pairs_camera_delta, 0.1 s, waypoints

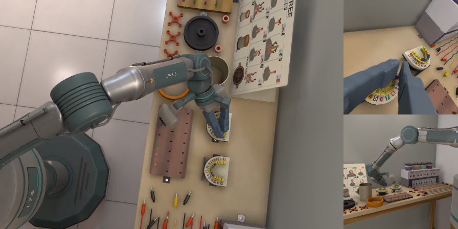R 152 57 1216, 37 77 52, -79 55 -27, 6. Base. Camera 1301, 1 -13 -99

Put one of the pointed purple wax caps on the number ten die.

position x=-1 y=+0 z=+0 rotation rx=+0.2 ry=+0.2 rz=-0.3 grip=+1 | base forward=+0 left=-1 turn_left=+0.0
